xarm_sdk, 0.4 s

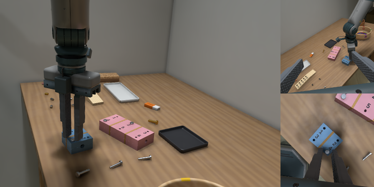R 517 -443 54, 0 0 -100, 0 -100 0, 24. L 602 -125 414, 20 -86 -47, -98 -19 -7, 128. Camera 11 -798 392, 89 32 -34, 36 -93 7
right.set_servo_cartesian([516.5, -443.4, 54.0, -180.0, 0.0, 0.0])
right.set_gripper_position(157)
left.set_servo_cartesian([601.7, -124.5, 414.4, -171.4, -61.7, -86.7])
left.set_gripper_position(850)

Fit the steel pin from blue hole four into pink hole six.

right.set_servo_cartesian([516.9, -443.0, 44.9, -179.9, 0.0, 0.0])
right.set_gripper_position(137)
left.set_servo_cartesian([602.1, -124.7, 414.2, -171.3, -61.7, -86.8])
